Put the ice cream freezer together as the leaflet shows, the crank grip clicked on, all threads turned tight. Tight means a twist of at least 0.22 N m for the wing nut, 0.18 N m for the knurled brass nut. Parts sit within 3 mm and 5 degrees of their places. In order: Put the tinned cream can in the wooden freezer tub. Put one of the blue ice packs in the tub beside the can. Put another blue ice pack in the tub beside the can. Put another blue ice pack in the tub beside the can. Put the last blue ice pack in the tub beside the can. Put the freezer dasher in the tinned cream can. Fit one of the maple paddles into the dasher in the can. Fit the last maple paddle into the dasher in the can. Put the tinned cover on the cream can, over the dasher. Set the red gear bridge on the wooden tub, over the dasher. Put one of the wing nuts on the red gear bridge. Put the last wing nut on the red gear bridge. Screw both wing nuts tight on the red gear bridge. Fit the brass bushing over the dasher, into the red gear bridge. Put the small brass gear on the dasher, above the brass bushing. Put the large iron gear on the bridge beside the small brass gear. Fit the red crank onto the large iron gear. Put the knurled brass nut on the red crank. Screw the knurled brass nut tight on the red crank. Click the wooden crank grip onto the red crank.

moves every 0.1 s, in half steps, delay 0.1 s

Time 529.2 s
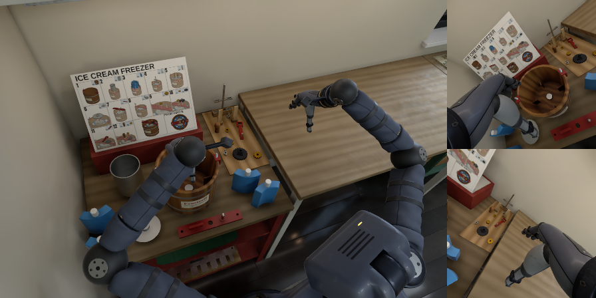C551 R580672431500600500464500593096t515488623i521606624m504606625r487607622l472604602e655665387 L485679382500600500536500407096t515512623i521394624m504394625r487393622l472396602e447666303

hold
R500496500 L500496500
R500488500e500488500 L500488500e500488500
R500474500e500474500 L500474500e500474500
R499462498e500462500 L501462497e500462500
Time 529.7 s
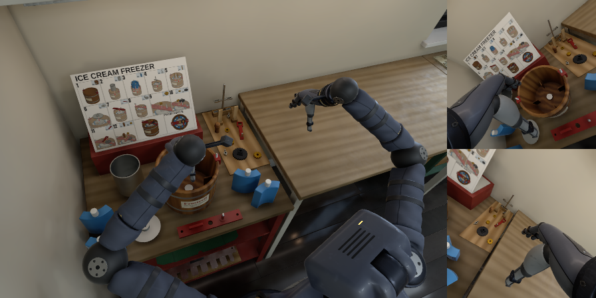C551 R580669431500600500464500593096t515488623i521606624m504606625r487607622l472604602e654662386 L485677382500600500536500407096t515512623i521394624m504394625r487393622l472396602e447663303

R501454497e500456500 L501454497e500456500
R500446500e497450499 L500446500e503452501
R500452500e498458501 L500454500e501458502
R500458500e498460501 L500458500e501460502
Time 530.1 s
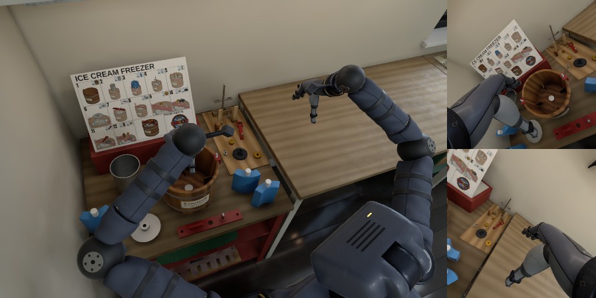C551 R580660431500600500464500593096t515488623i521606624m504606625r487607622l472604602e654655386 L485667382500600500536500407096t515512623i521394624m504394625r487393622l472396602e448656303

R500462500e502460499 L500462500e500460500
R500460500e500460500 L500460500e500460500
R500458500e500460500 L500458500e500460500
R500460500e500460500 L500460500e500460500
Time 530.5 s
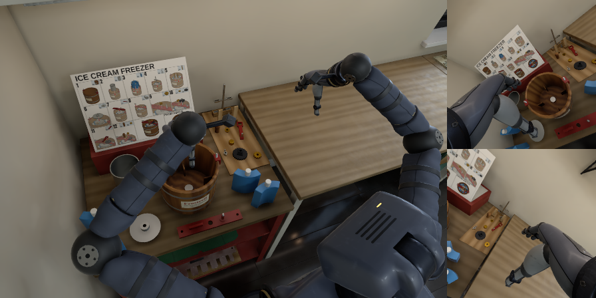C551 R580651431500600500464500593096t515488623i521606624m504606625r487607622l472604602e654646386 L485658382500600500536500407096t515512623i521394624m504394625r487393622l472396602e448647303

R500462500e500462500 L500462500e500460500
R500462500e500462500 L500460500e500460500
R500460500e500460500 L500460500e500460500
R499460498e502460499 L502462499e500462500
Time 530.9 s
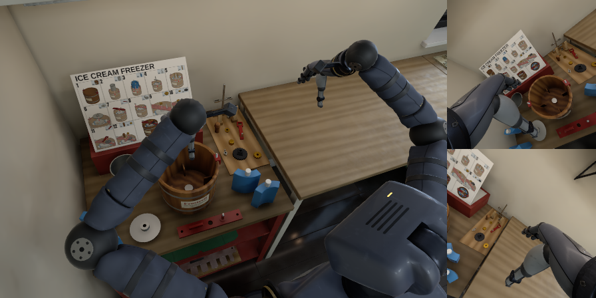C551 R580641431500600500464500593096t515488623i521606624m504606625r487607622l472604602e654635386 L485649382500600500536500407096t515512623i521394624m504394625r487393622l472396602e448636303

R499462498e502462499 L502462499e500462500
R502464499e502464499 L500462500e500462500
R502464499e500464500 L500462500e500462500
R500466500e500464500 L500466500e499464498
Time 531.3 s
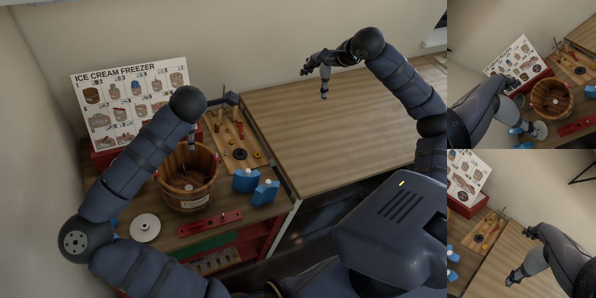C551 R580634431500600500464500593096t515488623i521606624m504606625r487607622l472604602e654629386 L485642382500600500536500407096t515512623i521394624m504394625r487393622l472396602e448630303

R500472500e503468501 L499474498e497468497
R500484500e504480501 L499484498e497480497
hold
hold
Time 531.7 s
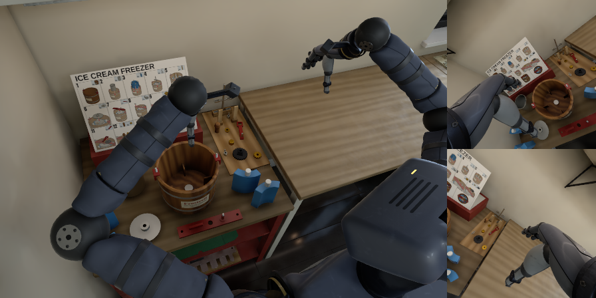C551 R580630431500600500464500593096t515488623i521606624m504606625r487607622l472604602e655623387 L485637382500600500536500407096t515512623i521394624m504394625r487393622l472396602e447624303

hold
L500498500
hold
B500500497
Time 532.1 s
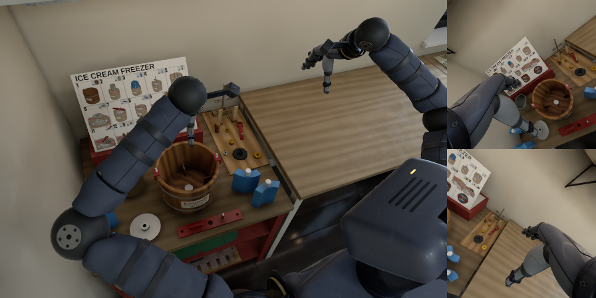C551 R580630431500600500464500593096t515488623i521606624m504606625r487607622l472604602e655623386 L485637382500600500536500407096t515512623i521394624m504394625r487393622l472396602e447624303

B500500486
B500500471
R504500501 L505500503 B500500456
R509500501 B500500445
